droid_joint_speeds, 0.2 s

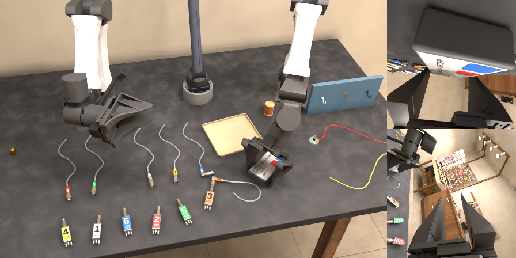R joints -14 -15 155 -69 18 116, 325 -186 258, 51 86 10, 6 -15 99, 36. L joints 26 5 132 2 72 -19, 386 97 23, 43 -56 -71, 79 62 -1, 75. Camera 1065 -229 939, -69 14 -71, 20 98 0

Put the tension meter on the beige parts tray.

[0.00, 0.00, 0.00, 0.00, 0.00, 0.00, 0.52, 0.00, 0.00, 0.00, -0.01, -0.01, 0.00, 0.14]
